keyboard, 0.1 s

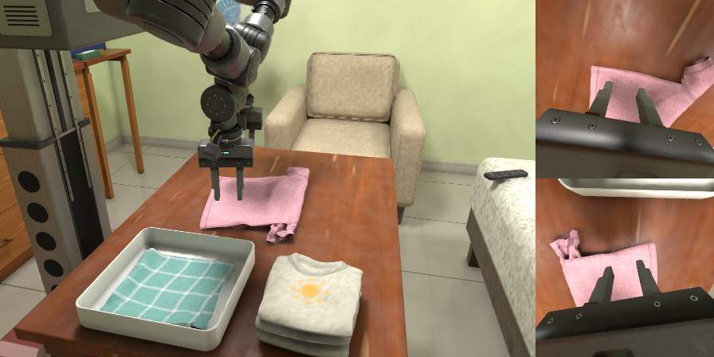R -87 425 799, 0 100 0, -100 0 -1, 38. L -72 424 1033, -1 100 0, 100 1 -6, 41. Camera 510, 0 44 90, 100 0 0

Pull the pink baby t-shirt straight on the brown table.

R> a11 f8 w1 L> a13 f8 s1 x4
